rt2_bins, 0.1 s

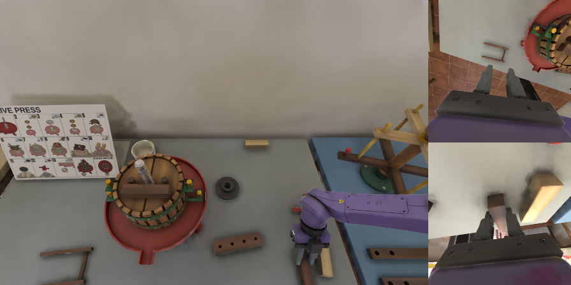R 235 -278 30, -47 0 -88, 0 -100 0, 29. L 270 461 362, 0 0 -100, 17 -98 0, 32. Base. Head 0 52. Camera 125 0 754, 62 0 -79, 0 -100 0

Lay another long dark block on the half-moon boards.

0 129 128 136 128 128 126 255 128 128 128 128 128 128 168 128 128 128 128 128
